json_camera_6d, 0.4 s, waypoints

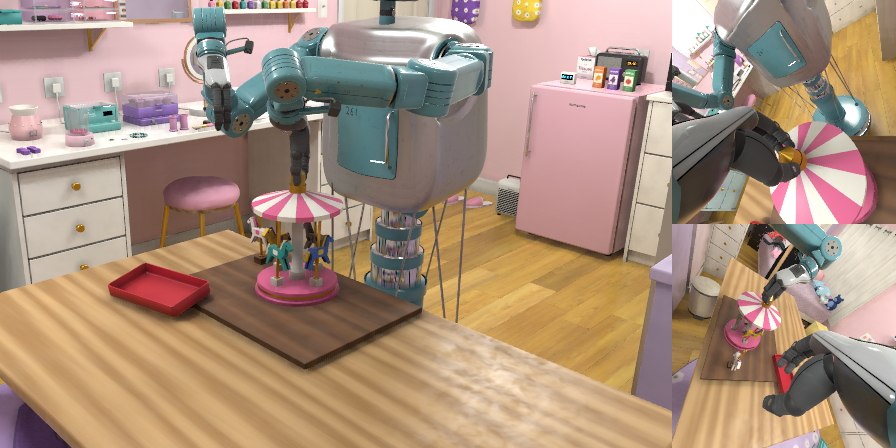R -243 -219 1500, -2 94 33, 19 32 -93, 46, tips 15 16 125, 24 77 125, 6 77 125. L -70 -90 1306, -2 94 33, -3 33 -94, 20, tips 15 -29 124, 24 -63 126, 6 -64 125. Base. Camera 587, 2 -94 -33
{"right": {"position": [-0.243, -0.219, 1.500], "rotation": [0.982, -0.043, 0.185, 0.189, 0.324, -0.927], "gripper": 0.046, "thumb": [0.015, 0.016, 0.125], "index": [0.024, 0.077, 0.125], "middle": [0.006, 0.077, 0.125]}, "left": {"position": [-0.070, -0.090, 1.306], "rotation": [0.999, 0.025, -0.019, -0.026, 0.326, -0.945], "gripper": 0.020, "thumb": [0.015, -0.029, 0.124], "index": [0.024, -0.063, 0.126], "middle": [0.006, -0.064, 0.125]}, "base": [0.000, 0.000, 0.000]}

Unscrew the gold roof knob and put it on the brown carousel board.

{"right": {"position": [-0.243, -0.219, 1.500], "rotation": [0.982, -0.043, 0.185, 0.189, 0.325, -0.927], "gripper": 0.046, "thumb": [0.015, 0.016, 0.124], "index": [0.024, 0.077, 0.126], "middle": [0.006, 0.078, 0.125]}, "left": {"position": [-0.071, -0.088, 1.305], "rotation": [0.769, -0.195, 0.608, 0.639, 0.260, -0.724], "gripper": 0.005, "thumb": [0.017, -0.044, 0.120], "index": [0.022, -0.051, 0.123], "middle": [0.006, -0.057, 0.122]}, "base": [0.000, 0.000, 0.000]}
